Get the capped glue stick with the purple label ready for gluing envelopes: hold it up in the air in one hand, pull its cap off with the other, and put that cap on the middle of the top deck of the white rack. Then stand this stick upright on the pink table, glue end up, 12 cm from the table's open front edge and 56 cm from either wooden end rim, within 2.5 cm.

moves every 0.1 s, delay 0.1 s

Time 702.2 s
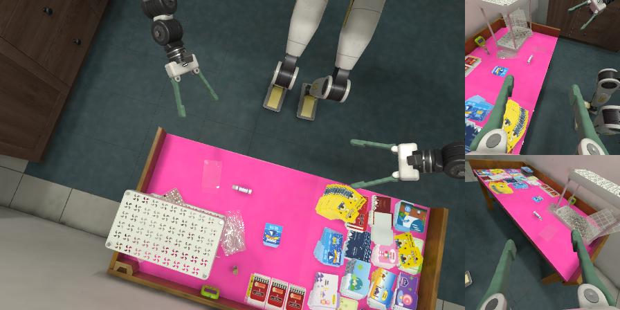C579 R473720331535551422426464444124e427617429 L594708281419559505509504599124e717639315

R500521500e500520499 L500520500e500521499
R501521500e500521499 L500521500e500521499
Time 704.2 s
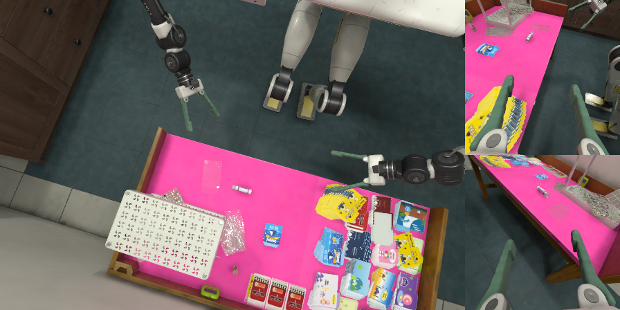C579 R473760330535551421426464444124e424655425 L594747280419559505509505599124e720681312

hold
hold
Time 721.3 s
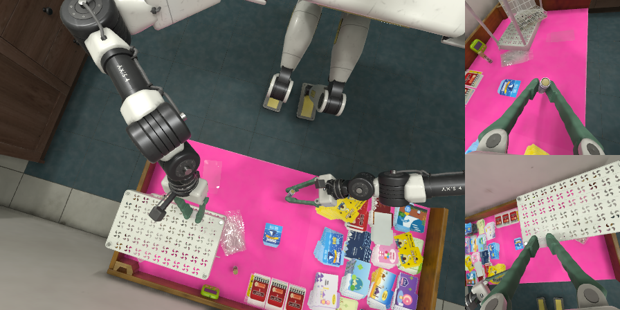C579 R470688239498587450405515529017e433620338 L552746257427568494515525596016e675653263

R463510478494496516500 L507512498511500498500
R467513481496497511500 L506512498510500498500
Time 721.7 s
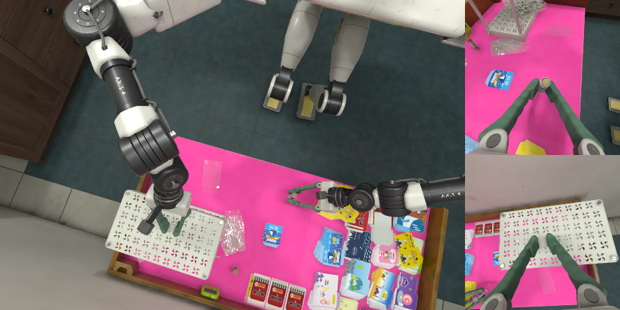C579 R456693230487582445403501524017e433623338 L555751256429570505516509598016e673654263

R486511492499500501500 L502510500507500499500
R493508496 L501509500505500499500
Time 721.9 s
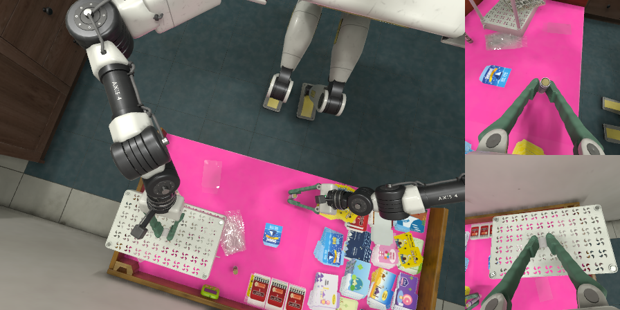C579 R452695228487582444403500524017e433625338 L556754256430570509516503599016e672655263

R497504498 L501511500504500499500
L500511500e493503499
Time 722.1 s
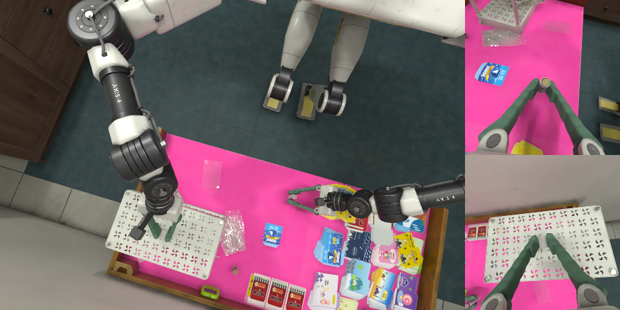C579 R451696228486582444403500524017e433626338 L556756256430571511516500599016e671656263

L500510500
R500500500 L500505500
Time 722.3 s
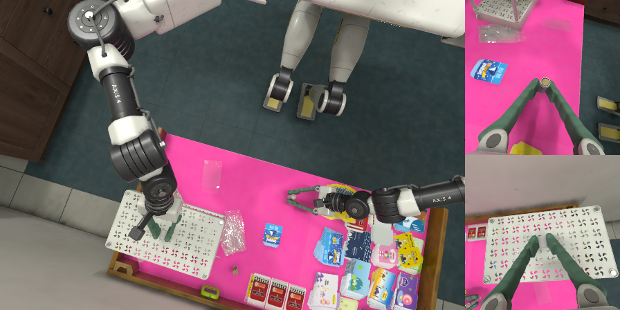C579 R451696228486582444403500524017e433626338 L556758256430571511516500599016e669657263

hold
L500500500
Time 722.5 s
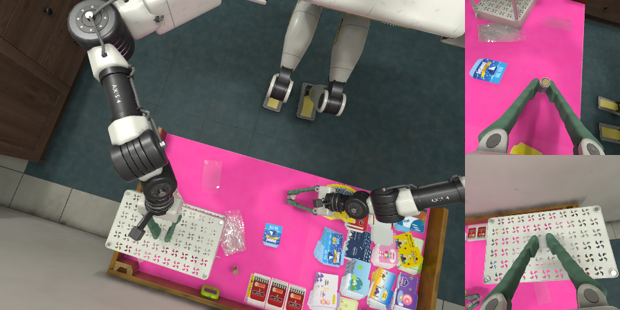C579 R451696228486582444403500524017e433626338 L556759256430571511516500599016e670657263

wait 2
R500503500
R500507499
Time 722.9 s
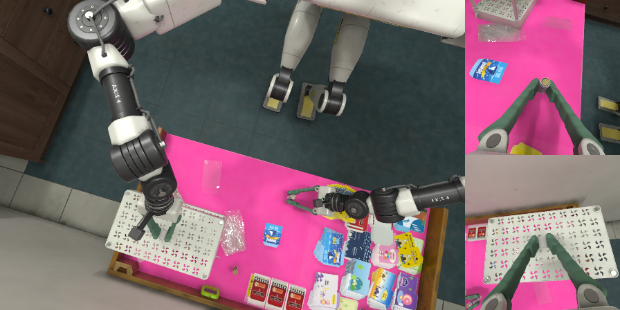C579 R451696228486582444403500524017e433626338 L556759256430571511516500599016e669657263

R500509498
R500507498500500500527
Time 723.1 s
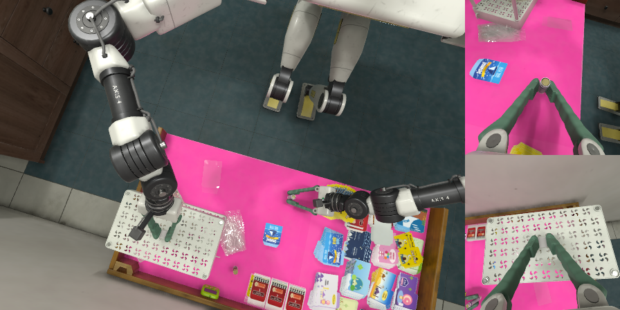C579 R451698227486582444403500524017e433627337 L556759256430571511516500599016e669657263

R500504499
hold
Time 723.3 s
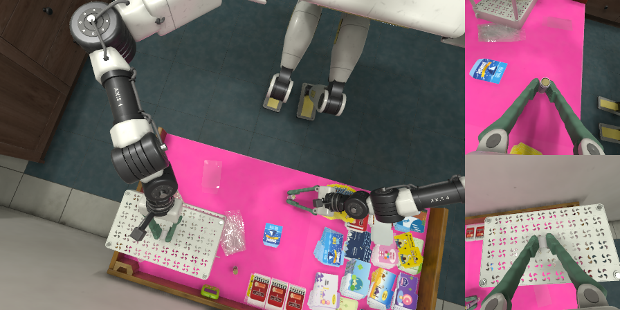C579 R451700227486582444403500524017e433628337 L556759256430571511516500599016e669657263

hold
hold
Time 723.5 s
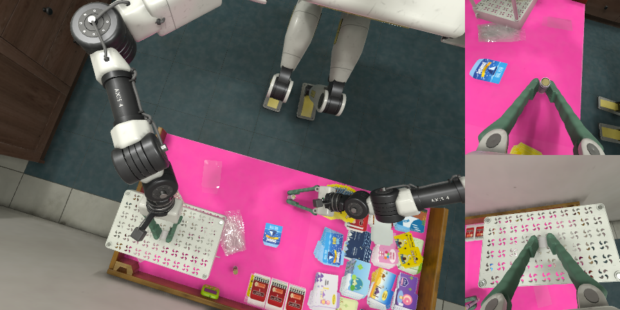C579 R451700227486582444403500524031e433628337 L556759256430571511516500599016e669657263

hold
hold
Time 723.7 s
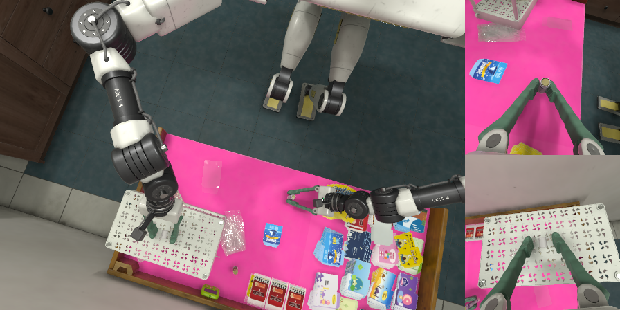C579 R451700227486582444403500524044e433628337 L556759256430571511516500599016e669657263

hold
R502490505 L500504500
R503480511 L500509500
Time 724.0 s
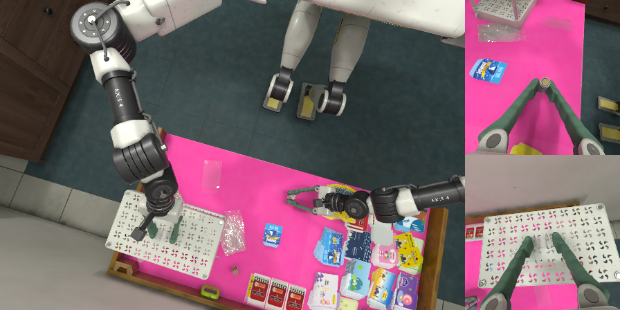C579 R451699227486582444403500524044e433627338 L556759256430571511516500599016e669658263

R505475519500500500503 L500511500
R506476525500500500508 L501511500
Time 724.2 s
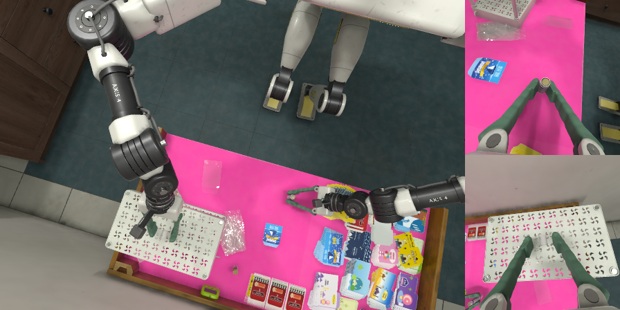C579 R452694230486582444403500524044e431625340 L556761256430571511516500599016e668659263

R507476530 L501511500
R508478534501500500511 L500510500
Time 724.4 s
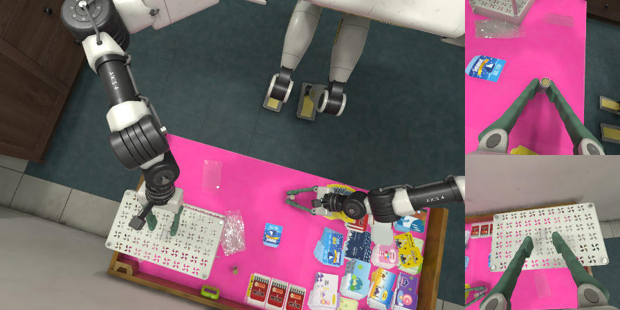C579 R454689236486581444403500524050e429622344 L556764256430571511516500599016e668661264

R508480533e491485518 L500507499
R507484529501500499503e494480516 L500505500
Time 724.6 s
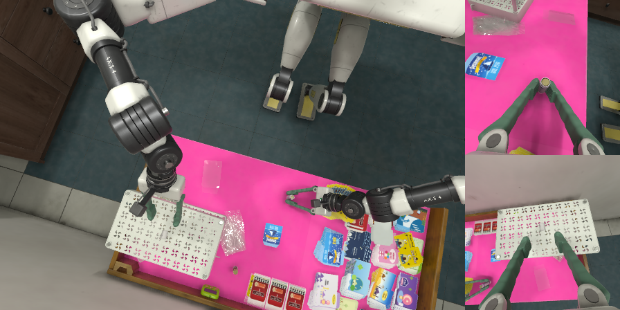C579 R455684244486581444403500524057e426619349 L556766256430571511516500599016e667662264

R506487524e495483514 L500503500
R504491518e497488510
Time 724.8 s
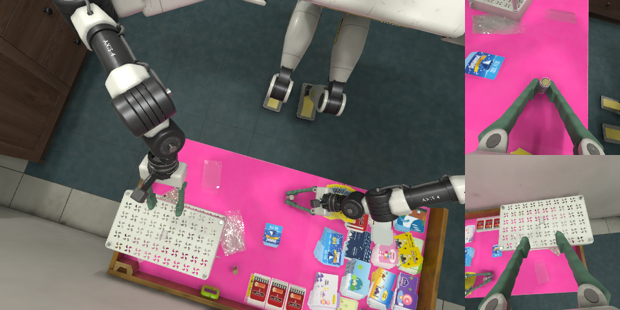C579 R457680250486581444403500524060e425616352 L556766256430571511516500599016e667662264

R503495510501500500500e499493504
Re500495501
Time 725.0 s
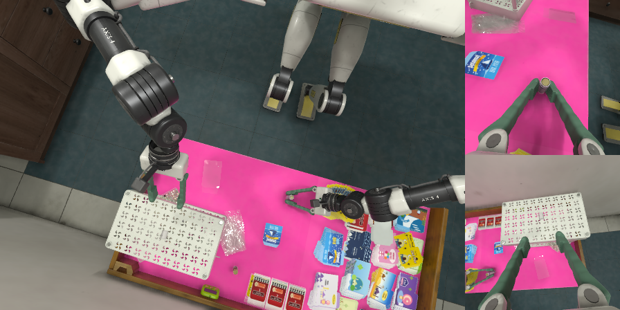C579 R458679253486582444403500524060e425614353 L556766256430571511516500599016e667662264

hold
hold
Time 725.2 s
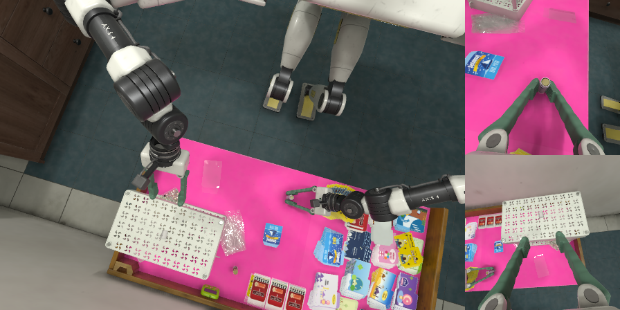C579 R458678254486582444403500524060e425613354 L556766256430571511516500599016e667662264

L500501500500500500534
R500501500
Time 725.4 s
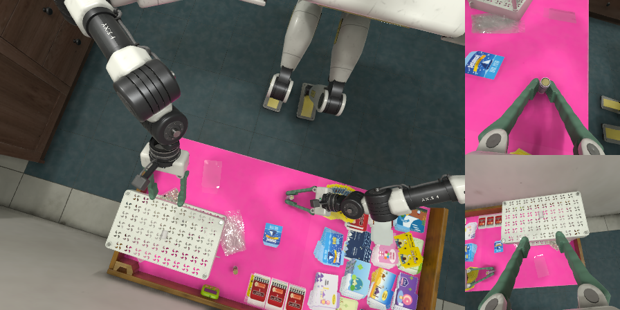C579 R458678254486582444403500524060e425613353 L556766256430571511516500599016e667662264

hold
hold
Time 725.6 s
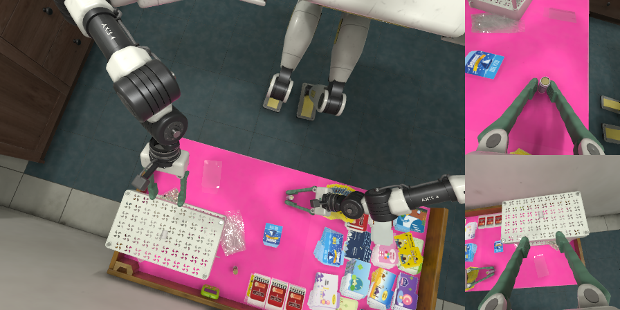C579 R458679254486582444403500524060e425613353 L556767256430571511516500599034e667662265

hold
hold
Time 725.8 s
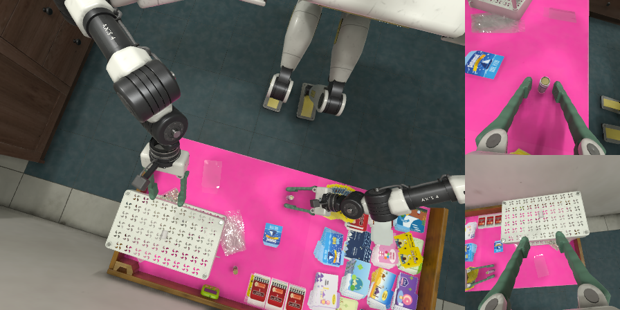C579 R458679254486582444403500524060e425613353 L556767256430571511516500599050e667662265

L501498500
L508491499
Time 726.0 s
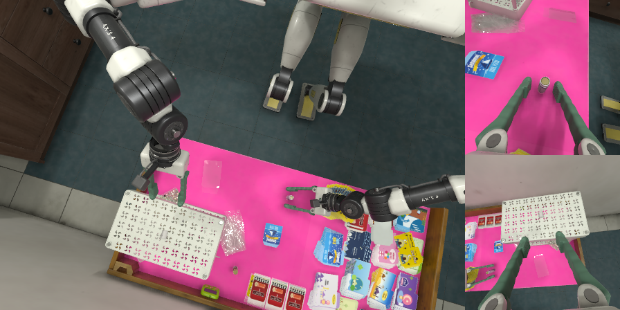C579 R458679254486582444403500524060e425613353 L556767256430571511516500599050e667662265

L517482497500500500504
L526474496
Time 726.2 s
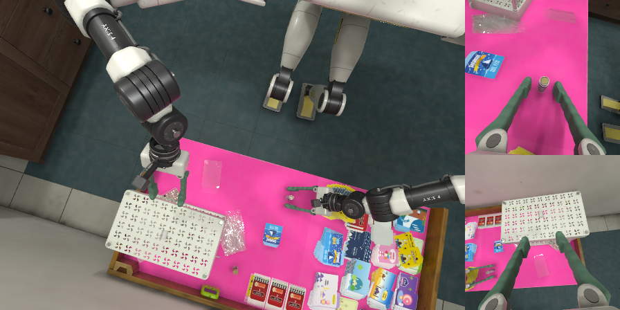C579 R458679254486582444403500524060e425613353 L558764256430571511515500599050e671659264

L530470495500500500508
L530470495
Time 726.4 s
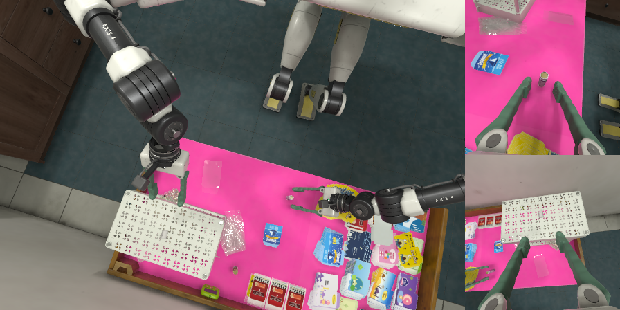C579 R458679254486582444403500524060e425613354 L565758255430571511515500599056e679654265

L528472496
L523476496
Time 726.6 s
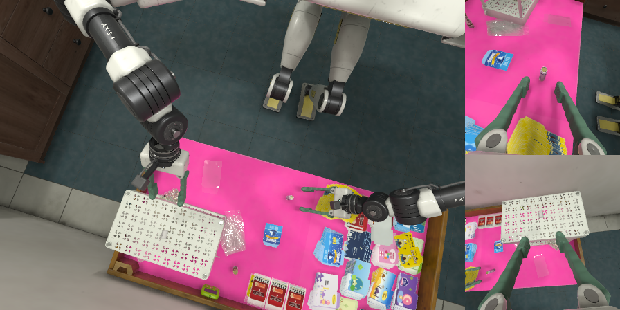C579 R458679254486582444403500524060e425613353 L571751254430571510515500599058e686649266

L518481497
L510490499
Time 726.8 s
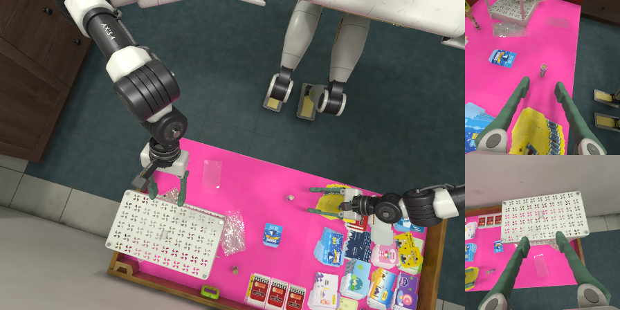C579 R458679254486582444403500524060e425613353 L576746253430571510515500599058e690646267

L503497500501501500503
hold
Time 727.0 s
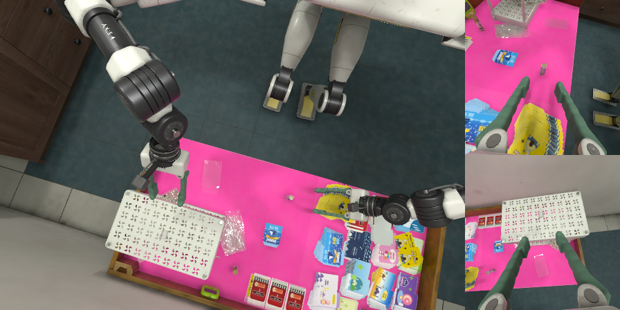C579 R458679254486582444403500524060e425613353 L578745253430571511515500599058e691645267

L500500500500500500500
hold
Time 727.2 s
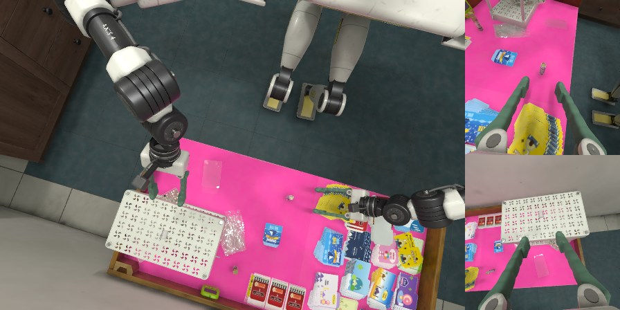C579 R458679254486582444403500524060e425613353 L578745253430571512516500599061e691645267

hold
hold
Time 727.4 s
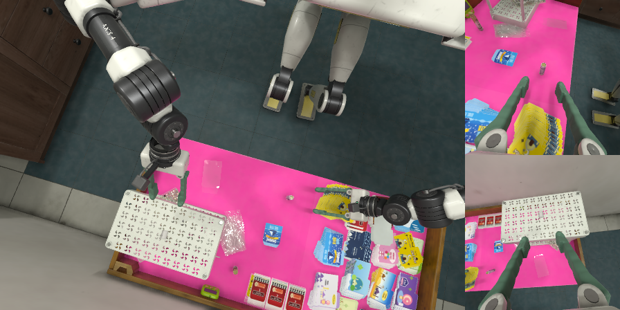C579 R458679254486582444403500524060e425613353 L578744253430571511516500599061e691645267

hold
hold
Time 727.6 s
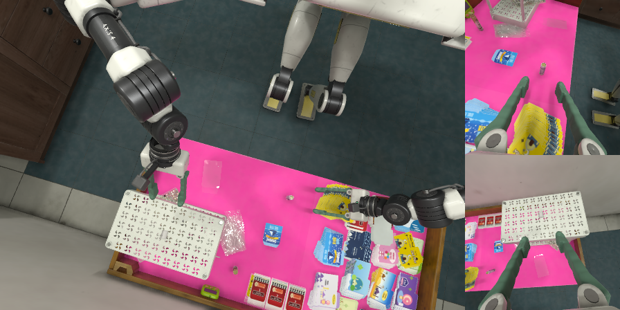C579 R458679254486582444403500524060e425613353 L578745253430571511516500599061e691645267

hold
hold
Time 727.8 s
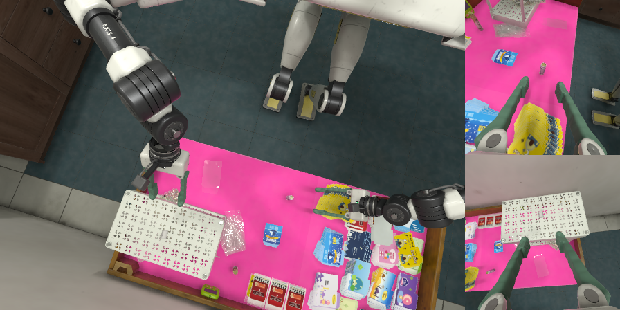C579 R458679254486582444403500524060e425613353 L578745253430571511516500599061e691645267

hold
hold
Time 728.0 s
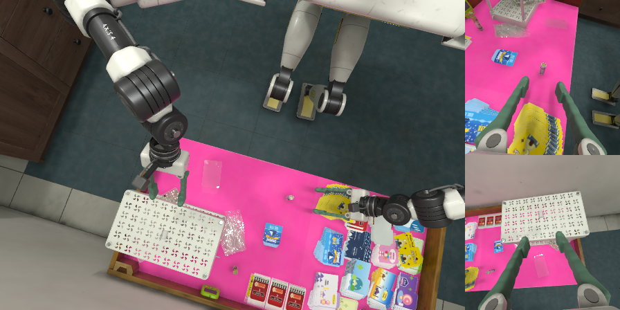C579 R458679254486582444403500524060e425613353 L578745253430571511516500599061e691645267

done
